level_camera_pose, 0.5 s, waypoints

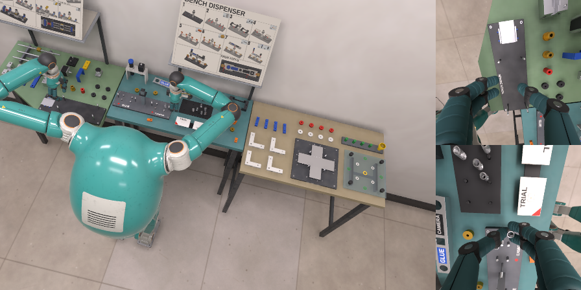R -12 1594 1083, 0 100 -1, -12 -1 -99, 1, tips 0 -10 145, 12 7 147, -12 8 146. L -561 1513 1058, 0 100 1, 39 -1 92, 30, tips 0 24 146, 12 -23 146, -12 -23 146. Base. Camera 2462, 12 87 48, 99 -13 0
R497898521500600499488499401001t500500500i500500500m500500500 L360878515500600501539499592030t500500500i500500500m500500500 B500500500

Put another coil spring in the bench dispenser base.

R484900523499600499543500410000t500505498i500497499m500497499 L360878515500600500539499592030
